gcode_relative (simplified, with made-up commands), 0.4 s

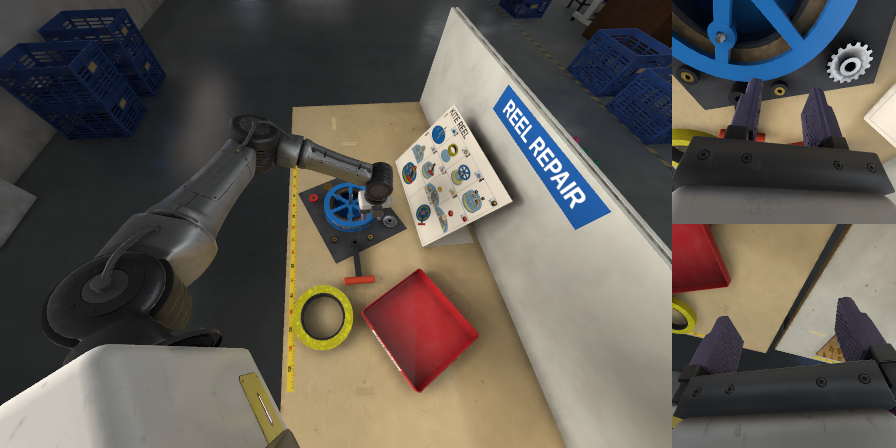R 400 -340 361, 0 0 -100, 0 -100 0, 94. L 540 300 99, 0 0 -100, 84 -54 0, 42. Head 52 60. Camera 200 53 741, 30 39 -87, 79 -61 0

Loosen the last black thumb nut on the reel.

T2 G91 G1 X37.7 Y66.6 Z24.3 A-0.1 B0.0 C-33.4 S41.7
